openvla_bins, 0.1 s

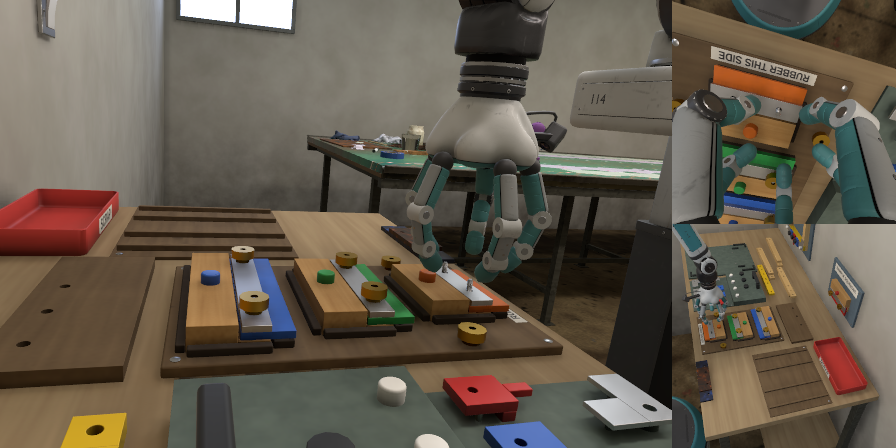R 129 28 491, -9 97 24, -42 18 -89, 70, tips 0 -50 147, 36 -11 147, 23 32 147, -24 32 147, -37 -12 147. Base. Camera 195, 8 -97 -23

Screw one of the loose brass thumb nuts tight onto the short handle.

128 129 126 128 116 125 81 128 131 128 128 128 128 127 127 128 130 126 128 128 128 128 128 128 128
